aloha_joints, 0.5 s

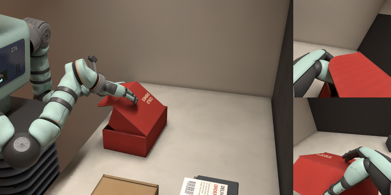R joints 63 21 -49 113 57 -92 132, 460 118 963, -5 71 -70, 99 -5 -12, 81, tips 13 -11 103, 17 89 104, 3 90 106. L joints 0 7 -16 133 -24 -79 142, 466 248 908, 92 -18 -34, -19 -98 0, 0, tips 13 -33 104, 18 -43 106, 3 -42 105. Torso joints 215. Base. Camera 834 -853 1467, -25 86 -44, 96 28 0
[0.004, 0.117, -0.282, 2.330, -0.414, -1.375, 2.487, 0.00, 0.013, -0.033, 0.104, 0.018, -0.043, 0.106, 0.003, -0.042, 0.105, 1.094, 0.367, -0.862, 1.976, 0.990, -1.611, 2.303, 1.00, 0.013, -0.011, 0.103, 0.017, 0.089, 0.104, 0.003, 0.090, 0.106, 0.215, 0.000, 0.000, 0.000]

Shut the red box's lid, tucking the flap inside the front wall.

[-0.038, 0.169, -0.266, 2.383, -0.342, -1.344, 2.452, 0.00, 0.013, -0.030, 0.105, 0.018, -0.046, 0.106, 0.003, -0.045, 0.106, 1.061, 0.366, -0.888, 2.005, 0.912, -1.608, 2.310, 1.00, 0.013, -0.008, 0.104, 0.017, 0.088, 0.105, 0.003, 0.088, 0.106, 0.215, 0.000, 0.000, 0.000]
